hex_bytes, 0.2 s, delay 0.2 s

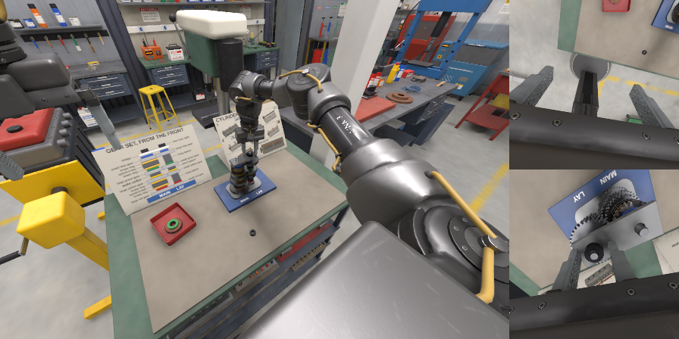R -20 492 636, 0 100 0, -95 0 -30, 40. L -277 169 216, 0 100 0, 82 0 57, 110. Base. Head -35 43. Camera 724, 0 68 73, 100 0 0

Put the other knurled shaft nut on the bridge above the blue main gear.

8497EE6E880180368EA32800800800800800800000800800800800800
